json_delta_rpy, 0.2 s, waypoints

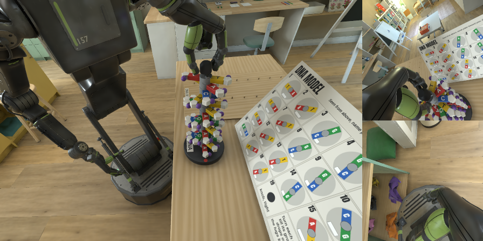R 121 -144 545, 10 87 -48, 43 -47 -77, 96, tips 15 -12 123, 21 106 124, 4 106 125, -13 107 122, -28 104 102. L 491 76 1123, 0 0 -100, -34 -94 0, 30, tips 15 -24 124, 23 -70 126, 6 -69 125, -10 -40 66, -21 -39 60. Base. Camera 713 -195 1307, -54 45 -71, 69 71 -8

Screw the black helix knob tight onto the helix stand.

{"right": {"position": {"x": -0.2, "y": 0.2, "z": 0.2}, "rotation": {"roll": -0.1, "pitch": 0.0, "yaw": 0.0}}, "left": {"position": {"x": 0.8, "y": -1.4, "z": 0.2}, "rotation": {"roll": 0.0, "pitch": 0.4, "yaw": 31.7}, "grip": 0.25, "thumb": {"thumb_x": 0.0, "thumb_y": -4.0, "thumb_z": 0.0}, "index": {"index_x": 0.1, "index_y": 2.0, "index_z": -0.1}, "middle": {"middle_x": 0.0, "middle_y": 0.5, "middle_z": -0.8}, "ring": {"ring_x": -0.1, "ring_y": -0.6, "ring_z": -0.3}, "little": {"little_x": 0.2, "little_y": 0.0, "little_z": 0.1}}, "base": {"forward": 0.1, "left": -0.1, "turn_left": 0.0}}
